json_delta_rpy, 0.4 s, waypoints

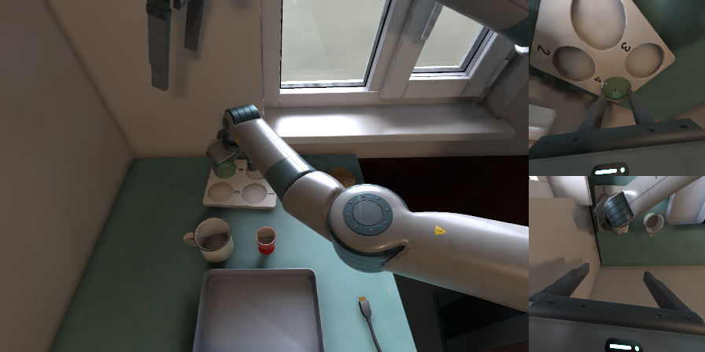R 832 -71 1288, 35 0 -94, 0 100 0, 128. L 826 -156 920, 38 -28 -88, 59 81 0, 50. Camera 584 348 1515, 14 -62 -77, -98 -19 -3

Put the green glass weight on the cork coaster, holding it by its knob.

{"right": {"position": {"x": 0.1, "y": -0.1, "z": 0.0}}, "left": {"position": {"x": 0.2, "y": 0.0, "z": -0.9}, "grip": 0.00}}
